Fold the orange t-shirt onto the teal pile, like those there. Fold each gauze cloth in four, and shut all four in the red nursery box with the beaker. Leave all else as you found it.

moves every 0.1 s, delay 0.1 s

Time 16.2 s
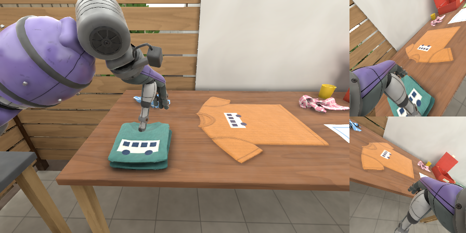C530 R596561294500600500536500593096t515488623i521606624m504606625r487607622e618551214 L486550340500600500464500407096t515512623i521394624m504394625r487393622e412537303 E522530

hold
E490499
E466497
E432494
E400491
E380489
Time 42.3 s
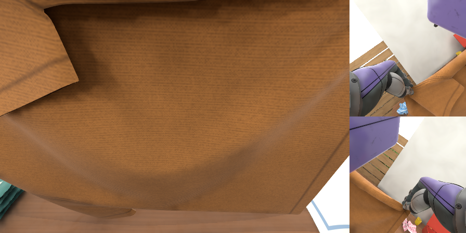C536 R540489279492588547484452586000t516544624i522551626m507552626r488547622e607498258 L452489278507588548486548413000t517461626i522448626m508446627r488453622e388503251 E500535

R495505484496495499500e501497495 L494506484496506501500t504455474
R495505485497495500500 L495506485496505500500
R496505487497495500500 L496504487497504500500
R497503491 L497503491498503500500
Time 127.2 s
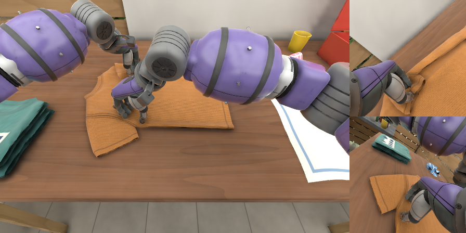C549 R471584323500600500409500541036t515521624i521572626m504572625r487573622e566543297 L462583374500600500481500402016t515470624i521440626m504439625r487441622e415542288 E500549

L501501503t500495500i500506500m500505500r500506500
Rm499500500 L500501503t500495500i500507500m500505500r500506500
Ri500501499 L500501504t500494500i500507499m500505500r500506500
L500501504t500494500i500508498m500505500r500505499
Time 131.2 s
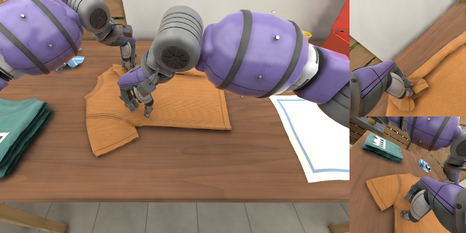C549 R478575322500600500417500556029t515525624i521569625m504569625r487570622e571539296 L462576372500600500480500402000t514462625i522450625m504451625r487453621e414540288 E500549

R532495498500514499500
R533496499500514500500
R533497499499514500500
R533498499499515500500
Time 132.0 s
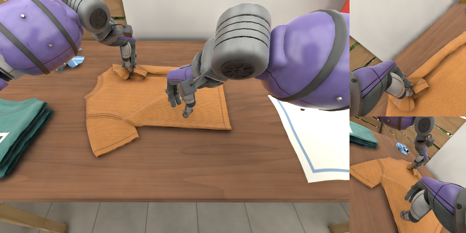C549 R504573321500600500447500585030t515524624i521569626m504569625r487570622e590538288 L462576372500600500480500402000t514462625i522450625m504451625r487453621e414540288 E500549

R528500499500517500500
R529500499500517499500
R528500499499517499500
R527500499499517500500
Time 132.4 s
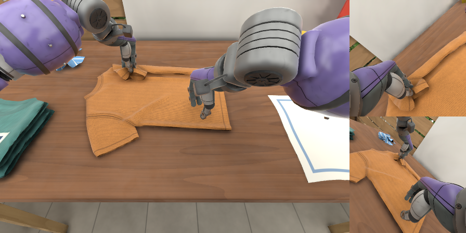C549 R515573321500600501466499594030t515524624i521569626m504569625r487570622e597538283 L462576372500600500480500402000t514462625i522450625m504451625r487453621e414540288 E500549

R528500500500518500500
R527500500500517500500
R521500500500514499500e508495494
R513500499500509499500 Le498496500
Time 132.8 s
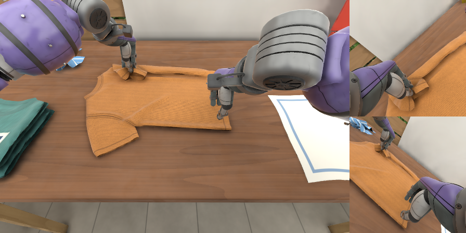C549 R527573321499600500493500600030t515524624i521569626m504569625r487570622e602537279 L462576372500600500480500402000t514462625i522450625m504451625r487453621e413540288 E500549

R507500500
R502500500500502500500
hold
hold
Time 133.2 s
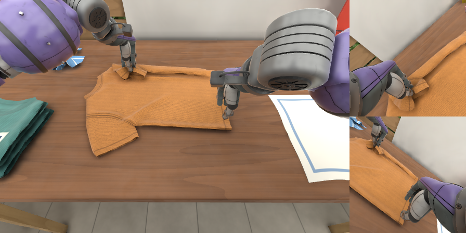C549 R530573321500600500499500600030t515524624i521569626m504569625r487570622e603536278 L462576372500600500481500402000t514462625i522450625m504451625r487453621e413538288 E500549

hold
L500500498
L500500496500499500500
L499500493500498500500
L499501491500498500500
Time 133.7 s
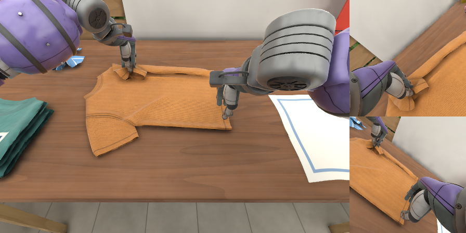C549 R530573321500600500499500600030t515524624i521569626m504569625r487570622e603536278 L462576371500600500481500402000t514462625i522450625m504451625r487453621e413539287 E500549

L499501490500498500500
L499501490500498500500
L499500491500497500500
L499500491
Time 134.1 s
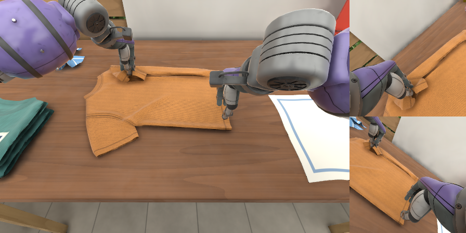C549 R530573321500600500499500600030t515524624i521569626m504569625r487570622e603536278 L462576367500600500484500401000t514462625i522450625m504451625r487453621e410539286 E500549

L499501491499498500500
L499502491499498500500
L499502491500498500500
L499502491500498500500
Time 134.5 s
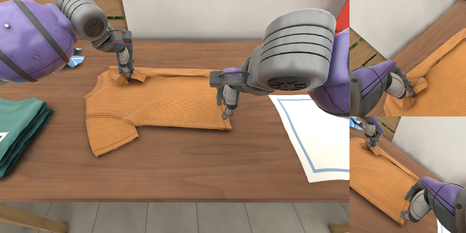C549 R530573321500600500499500600030t515524624i521569626m504569625r487570622e603536278 L462577363500600500487500401000t514462625i522450625m504451626r487453621e408540284 E500549

L499504491500498500500
L499505492500498500500
L500505492500498500500
L500505492
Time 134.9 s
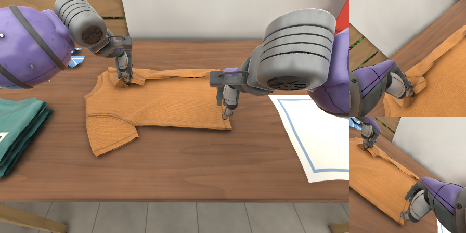C549 R530573321500600500499500600030t515524624i521569626m504569625r487570622e603536278 L461578359500600500490500400000t514462625i522450625m504451626r487453621e406541282 E500549

L500505493499499500500
L500504495499499500500
hold
hold
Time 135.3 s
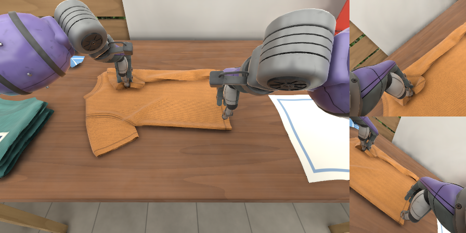C549 R530573321500600500499500600030t515524624i521569626m504569625r487570622e603536278 L461580357500600500492500400000t514462625i522450625m504451626r487453621e404542281 E500549

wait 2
L500500499
L500501498
L499503496
L499503495
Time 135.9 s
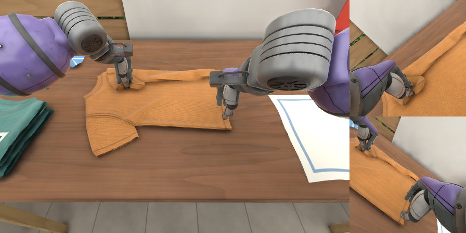C549 R530573321500600500499500600030t515524624i521569626m504569625r487570622e603536278 L461580356500600500492500400000t514462625i522450625m504451626r487453621e404542281 E500549

L500503495
L500503495
L500503496
L500502497
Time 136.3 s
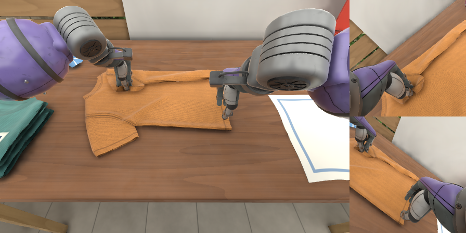C549 R530573321500600500499500600030t515524624i521569626m504569625r487570622e603536278 L461581354500600500492500400000t514462625i522450625m504451625r487453621e403543280 E500549

hold
L500501499
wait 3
L500501499i498509496
L500501498t502490496i498502499m500498499r500494501
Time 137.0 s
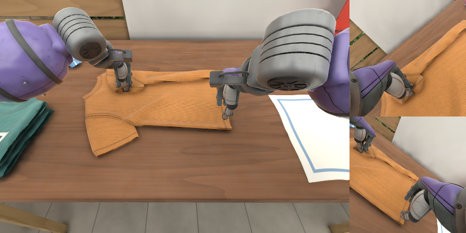C549 R530573321500600500499500600030t515524624i521569626m504569625r487570622e603536278 L461582353500600500492500400000t514462625i522450625m504451625r487453621e403543279 E500549

L500501497t501504499i499489501m500487500r499484501
L500501497t501513499i500483500m500482500r499480500
L500501497t502516500i500480500m500485500r500486500
L499500497t500512500i499482498m500485500r501490499
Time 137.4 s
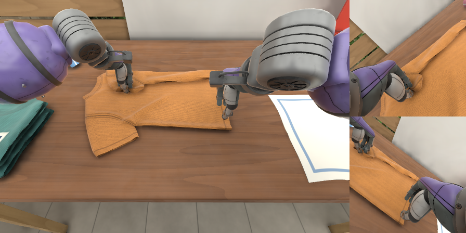C549 R530573321500600500499500600030t515524624i521569626m504569625r487570622e603536278 L461582352500600500492499400008t515465624i521443626m504441625r487440622e402543279 E500549

L499500497t500505500i499487498m501488500r501494500
L500500497i499493499
L500500497i500501501
L500500497i500504501
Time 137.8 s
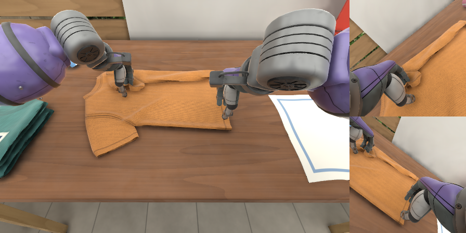C549 R530573321500600500499500600030t515524624i521569626m504569625r487570622e603536278 L461582351500600500492500400037t515477624i520424624m505425625r487430622e401543278 E500549

L500500497i501505501m500501500
Lm499505500
L500501498
L500501497i500501500
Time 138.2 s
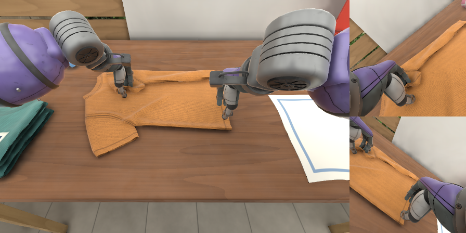C549 R530573321500600500499500600030t515524624i521569626m504569625r487570622e603536278 L461582350500600500492500400034t515477624i521429625m504427625r487429622e401543278 E500549

Lm500503501
L500500499
hold
hold
hold
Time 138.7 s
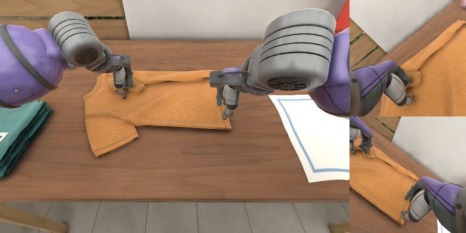C549 R530573321500600500499500600030t515524624i521569626m504569625r487570622e603536278 L461582349500600500492500400032t515477624i521430625m504430626r487429622e401543277 E500549

L500500500m500501499
L500495500
L500490499e498492500
L500485497
L499483495m500499500
L499485491
